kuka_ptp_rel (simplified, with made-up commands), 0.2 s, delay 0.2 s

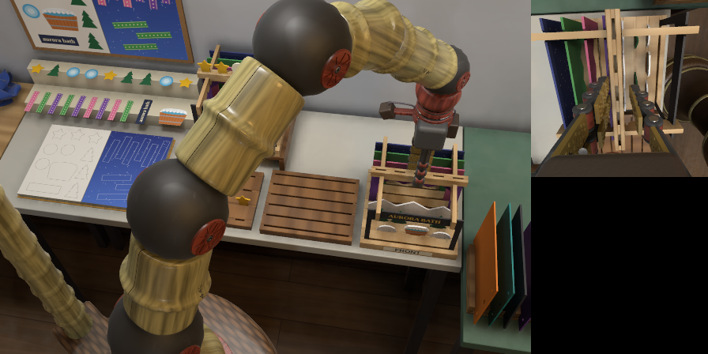R joints 3 22 29 84 0 46 54, 639 -26 161, -1 0 -100, -83 -55 1, 26. Torso joints 254. Base. Camera -62 -368 1172, 39 45 -81, 70 -71 -6

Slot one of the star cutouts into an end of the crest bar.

PTP_REL {A1 -2.44, A2 -3.31, A3 -0.02, A4 2.57, A5 0.01, A6 0.78, A7 2.43}
